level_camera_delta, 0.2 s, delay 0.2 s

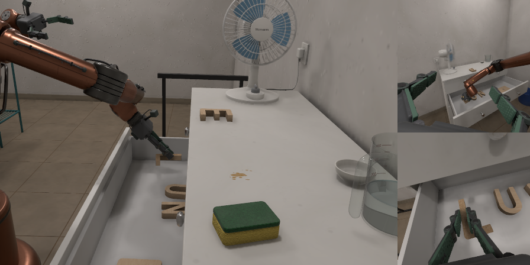R -104 582 1308, 67 74 5, 7 1 -100, 16. L -554 124 1474, 91 7 -41, -41 34 -85, 138. Camera 678, 1 35 94, 100 -3 0

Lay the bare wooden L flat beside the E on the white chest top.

R470385459499502500491 L500500500500500500500
